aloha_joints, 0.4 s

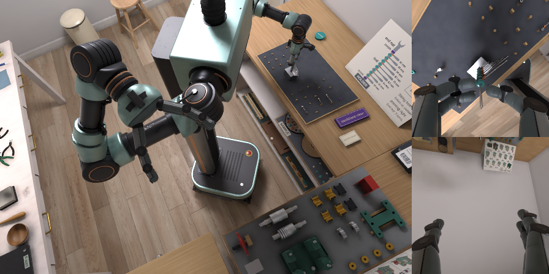R joints 103 138 133 -56 105 129, 102 -430 1647, 79 -46 -39, 52 85 5, 126, tips 0 -75 146, 12 74 147, -12 74 147. L joints -25 43 113 39 -83 95, 303 393 963, 0 0 -100, -17 -98 0, 16, tips 0 17 129, 12 -16 131, -12 -15 130. Torso joints 937. Base. Camera 262 -595 2130, -22 37 -90, 96 26 -12
[-0.429, 0.751, 1.964, 0.675, -1.443, 1.664, 0.12, 0.000, 0.017, 0.129, 0.012, -0.016, 0.131, -0.012, -0.015, 0.130, 1.792, 2.416, 2.324, -0.986, 1.838, 2.252, 1.00, 0.000, -0.075, 0.146, 0.012, 0.074, 0.147, -0.012, 0.074, 0.147, 0.937, 0.000, 0.000, 0.000]

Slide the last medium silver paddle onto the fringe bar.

[-0.441, 0.816, 2.008, 0.724, -1.448, 1.713, 0.14, 0.000, 0.017, 0.129, 0.012, -0.017, 0.131, -0.012, -0.017, 0.130, 1.791, 2.417, 2.324, -0.985, 1.837, 2.252, 1.00, 0.000, -0.075, 0.146, 0.012, 0.074, 0.147, -0.012, 0.074, 0.147, 0.937, 0.000, 0.000, 0.000]
